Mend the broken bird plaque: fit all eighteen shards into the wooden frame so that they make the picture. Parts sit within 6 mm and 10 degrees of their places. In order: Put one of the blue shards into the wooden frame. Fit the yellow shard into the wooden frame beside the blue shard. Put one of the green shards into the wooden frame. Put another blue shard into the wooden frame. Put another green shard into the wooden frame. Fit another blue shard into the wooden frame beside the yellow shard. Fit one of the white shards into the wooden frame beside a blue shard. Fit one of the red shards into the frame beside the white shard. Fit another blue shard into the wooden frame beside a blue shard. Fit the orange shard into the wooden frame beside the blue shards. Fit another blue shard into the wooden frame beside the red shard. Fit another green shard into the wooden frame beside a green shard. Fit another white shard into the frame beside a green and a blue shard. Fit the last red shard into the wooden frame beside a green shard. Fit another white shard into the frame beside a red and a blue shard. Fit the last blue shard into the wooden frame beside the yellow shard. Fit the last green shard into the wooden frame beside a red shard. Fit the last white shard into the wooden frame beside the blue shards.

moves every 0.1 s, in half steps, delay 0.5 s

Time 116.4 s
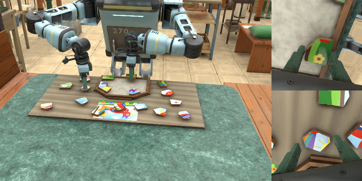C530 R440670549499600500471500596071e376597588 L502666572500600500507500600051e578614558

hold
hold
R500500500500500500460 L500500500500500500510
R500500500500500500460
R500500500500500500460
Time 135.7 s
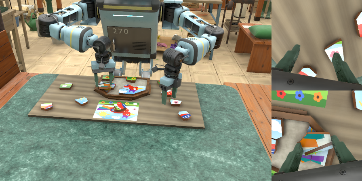C530 R467663546500600500402500478061e396595573 L551664507500600499554501584069e602603565

R502500531503518500500 L524500476500464500500
R500500518501510498500 L515500486500478500500
R499500510 L508500494
R500500503
hold
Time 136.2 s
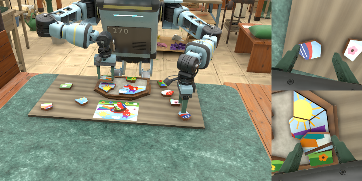C530 R467663563500600500400500509061e392596575 L563664494500600500489500599069e598603563

hold
R501508498 L498510499
R503514500 L498520499
R503518500 L500528500
R501518498 L500526500
R500516500 L500522500499498502500
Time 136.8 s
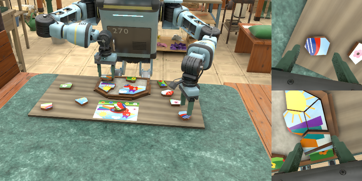C530 R468663566500600500401500513061e392597575 L565664492500600500479500598069e597603562

R500514500 L500518500
R500512500 L502512501500500500500
R500508500 L500506500
hold
hold
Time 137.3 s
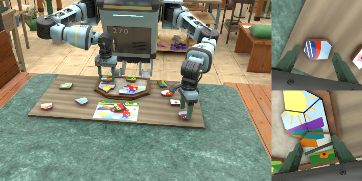C530 R468668565500600500401500513061e393599575 L565669492500600500479500598069e596606562

hold
R500500500500500500510 L500500500500500500460
R500500500500500500506 L500500500500500500460
L500500500500500500460
L500500500500500500490
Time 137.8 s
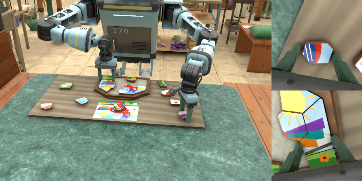C530 R468670565500600500401500513061e393601575 L565672492500600500478500598069e596607562

R500494500 L500490500500500500490
R500484500 L500474500500500500490
R497478500500502500500 L496464502500496500500
R493478499500506500500 L488464508500488500500e510478501
R483482496500514500500e484484507 L472470521500476500500
R468488494500522500500 L456478533500462500500
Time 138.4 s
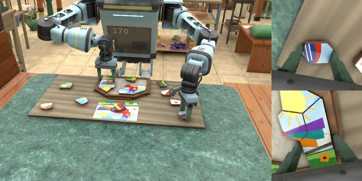C530 R468670565500600500401500513067e393600575 L565672492500600500478500598057e596607562

R458494490500532500500 L438488544500446500500
R451498490500538500500 L423496555500434500500
R445500490500542500500 L417498560502428501500
R443502490500544500500 L414500563502424501500
R444502489502544501500 L414500563502422501500e481508492
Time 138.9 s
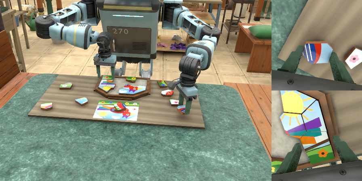C530 R465664565500600500402500521067e389597577 L561663495500600499465501594057e599603563

R442502487502544501500 L413500565500422500500e475506489
R442500487499544502500 L411500563500422500500e466512487
R442500487499544502500 L410502565502420501500e459518486
R442500487500544500500 L410500565502418501500
R441502486500546500500 L410498565500418500500
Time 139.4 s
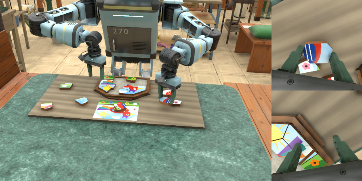C530 R451664562500600500417500556067e377597586 L540662511500600499416500554057e597606562

R439502488500548500500 L409500566500418500500
R437502488500548500500e472490539 L404500568499416502500
R439502488500546500500 L406500567499418502500
R449500488500540500500 L422500557502428501500e434516494
R458500490500532500500 L437500546502442501500
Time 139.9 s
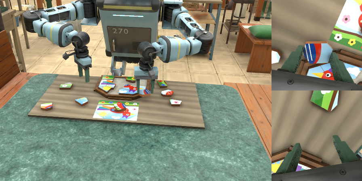C530 R435664559500600500448500585067e368597597 L515662529500600500402500482057e585610558

R471500494499522502500 L458498530499460502500
R483500496499514502500 L473500519500476500500
R493500499 L488500508500488500500
L497500503
hold
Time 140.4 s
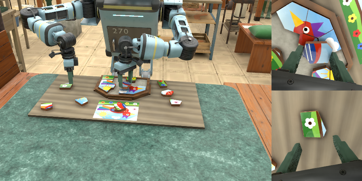C530 R419665556500600500487500599067e362595606 L492662547500600499439500421057e566616556

hold
R500510500502500501500 L500508500
R500520500 L500514497497500500500
R500526500 L500518497
R500528500 L500518500
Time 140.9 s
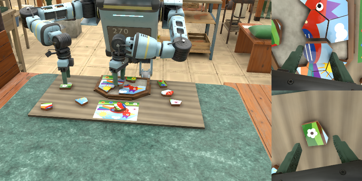C530 R415665556500600500496500600067e361595608 L487662550500600499453499412057e563617557

R500524500 L500518500
R500518500 L500516500
R500510500 L500512500
R500506500 L500508500
hold
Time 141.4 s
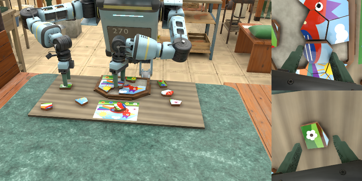C530 R415669556499600500496499600067e361598607 L487666550500600498452498412057e563619557

hold
hold
R500500500500502500460 L500500500500500500510
R500500500500502500460 L500500500500500500506
R500500500500500500460
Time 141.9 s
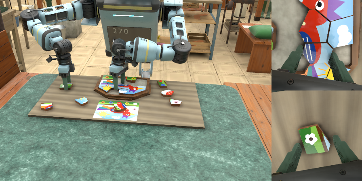C530 R415673556499600500496500600067e362599607 L486669550500600498452498412057e563620558

R500500500500500500460
R500500500500500500490
R500500500500500500490
R500490500500498500490 L500494500
R500474500 L500484500
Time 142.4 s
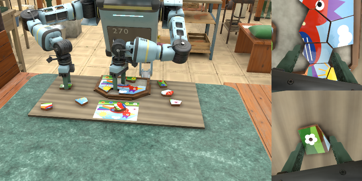C530 R415673556499600500497500600054e362599607 L486669550500600498452498412063e563620558

R504464501500496500500 L504478498
R511464502500490500500 L508478497500498500500
R526470504500476500500 L519482493500496500500
R544480507502462501500e512488474 L533488486500494500500
R565488511502446501500e525492458 L547494479500490500500e544490501
R580494514500430500500e534498448 L559498474500488500500e554490504
R589498516500420500500e543502444 L563500473500488500500e559494508
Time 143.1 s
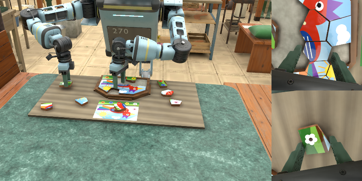C530 R416667556499600500494500600054e361597607 L487665550500600498453498412063e564619557

R591502517501418498500e549504440 L566502472502488501500e558496513
R590500514501420498500e558502439 L566500472502486501500
R592500516500420500500e563500438 L567502471500486500500
R592500516500418500500e569504441 L567502471501486498500
R590498514501418498500e570502447 L566502472501488498500
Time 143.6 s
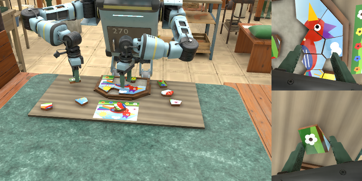C530 R432663558499600500447499585054e369596595 L499663545500600497460498408063e576617558

R590498514501420498500e576500449 L566502472500488500500
R589500516500420500500e580498453 L566500472500486500500
R592500516498418499500e583500458 L567500471500486500500
R590498514500418497500e587496464 L567500471500486500500
R590500514501420498500 L566502472500486500500
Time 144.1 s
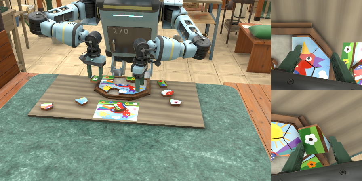C530 R458664562499600500403499522054e387596578 L517663537500600499472499404063e591615562

R592500516500418500500 L567500471500486500500
R592498516498418499500 L566500472500488500500
R590498514498418499500 L566502472501488498500
R582500512500426500500e583496492 L561502476501488498500
R567500511500440500500e569494496 L549500479500490500500
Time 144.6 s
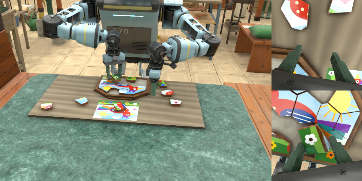C530 R483663566500600500415500447054e410596567 L536664529500600499485499401063e604613568

R550500509500454497500e548496499 L537500484500492500500
R532500506500470497500e531500500 L523502488
R517498502500484500500 L511498494498498499500
L504500498
hold
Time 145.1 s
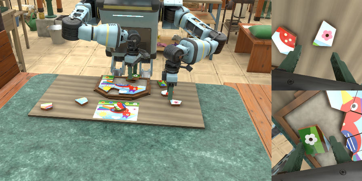C530 R507663569499600500473499404054e433595563 L553664521500600499497499400063e611612573

R500500500
hold
R500504500 L500506500500500500492
R502510501 L500514500
R502516501 L502522501500500503500
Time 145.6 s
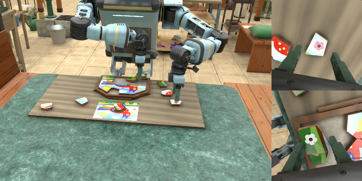C530 R514663570500600500492500400054e438595563 L558664519500600499500499400063e612611574

R500518500 L500526500
R498518499 L500526500
R500516500 L499520502
R500512500 L500514500
R500508500 L500508500
R500506500 L500504500
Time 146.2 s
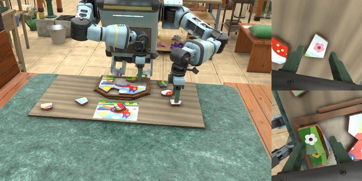C530 R514666570500600500492500400054e438597563 L558667519499600499500499400055e612613574

hold
hold
hold
R500498500500500500512 L500500500500500500460
L500500500500500500460
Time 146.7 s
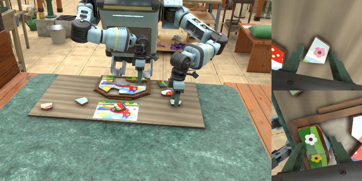C530 R514670570500600500492500400054e439599563 L558672519499600499500499400055e612615575

L500500500500500500460
L500500500500500500490
R500496500 L500490500500500500490
R500486500 L500476500500500500490e504484498
R498478496 L500464500
R495478488500498500500 L500462500
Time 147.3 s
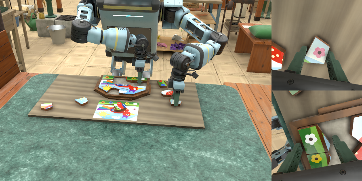C530 R514670570500600500492500400066e439599563 L558672519499600499500499400042e612615575

R488482471500496500500 L500470500
R481488449500492500500 L500478500
R473494427500488500500 L495488503500504500500
R466498410500486500500 L489496509500510500500
R463500399500486500500e476494500 L478500523500522500500
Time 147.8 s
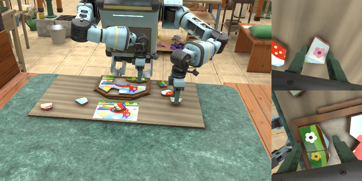C530 R513666570500600500492500400066e438597563 L558666519499600499500499400042e613611574

R462502396500486500500e484494500 L463500537500538500500
R461502395500484500500e489500501 L447500552500554500500
R462504396500484500500e496504502 L433500566500568500500
R462502396498484499500e508504499 L426500574500576500500
R462502396497484500500e518506500 L424500577503578500500
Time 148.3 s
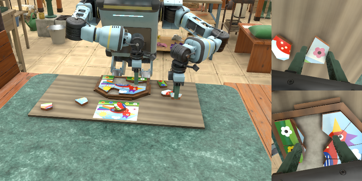C530 R506664551500600500502500400066e431596563 L556662521499600499494499400042e613611574

R465500406499486502500e530506499 L422498575503576500500
R470500421499488502500 L424500577502578501500
R481502442498490499500 L430500572500572500500
R489500464498494499500 L442498558500558500500e458502475
R493500481 L456498542502544501500
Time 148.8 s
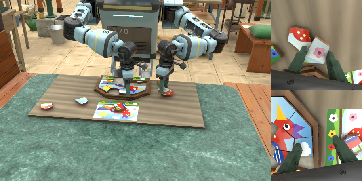C530 R495665523500600501516501401066e432596563 L539662538499600499439499421042e608612571

R499500492 L472500526502528501500
L485500514500514500500
L495500506
hold
hold
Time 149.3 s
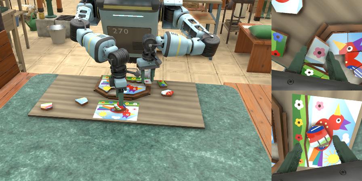C530 R488665506500600501525501403066e438598563 L521662556499600500403499474042e597614564

hold
R500510500500498500500 L501508498
R499520502 L498516499
R499526502 L498520499500502500500
R500526500 L500518500
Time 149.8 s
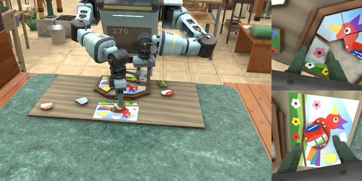C530 R488665506500600500525500403066e439598563 L518662559499600500401499484042e595614564

R500524500 L500516500
R500518500 L500516500
R500510500 L499512502
R500506500 L500508500
L500504500
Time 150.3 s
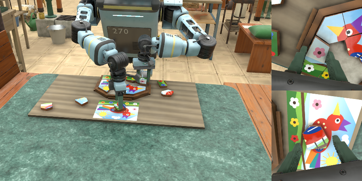C530 R488670506500600501526501403066e439601564 L518666559499600500401499484042e595616564

hold
hold
R502500501500500500460 L500502500500500500531
R502500501500500500460
R500500500499500502460
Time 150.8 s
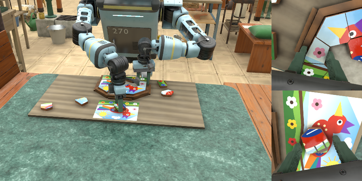C530 R488673506500600500526500403066e440603564 L518669559499600500401499484042e595618565

R500500500500500500490
R498500499500500500490
R498500499500500500490
R500490500 L500494500
R500476500 L500484500
R500464503501504498500 L505476497500496500500
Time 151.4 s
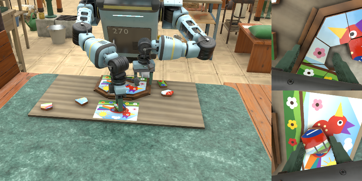C530 R488673506499600500526500403052e440603564 L518669559500600500401500484073e595618565

R499462510501512498500e483472496 L514476493500490500500
R502468523500526500500 L531482485500478500500
R504478538500542500500 L550490472500462500500
R504488554502556501500 L572496462500446500500e558486531
R506496563502568501500 L587500454500436500500e564482539
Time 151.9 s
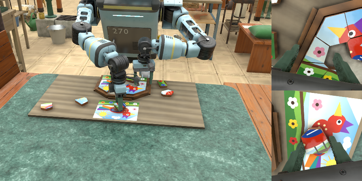C530 R488670506500600500526500403052e439601564 L518667559499600500401499484073e595616565

R508500570500578500500 L589502452501434498500
R508498573500582500500e466492503 L578502459498442499500
R506500576503586500500e468492504 L563502467498454499500
R507500575501584498500e473494503 L542502478500470500500
R507502575500584500500e482498503 L525502487500482500500
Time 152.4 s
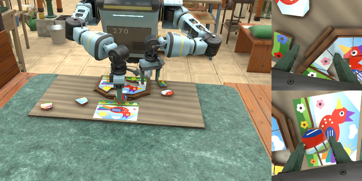C530 R489663516500600500488500401052e429596563 L532663551499600500413499451073e609613571

R507500575500584500500e485498503 L511500494
R506500573501584498500e492500501 L503500497498498499500
R508500573501586498500
R508498573500584500500 L499500502500500500500
R506498563500572500500
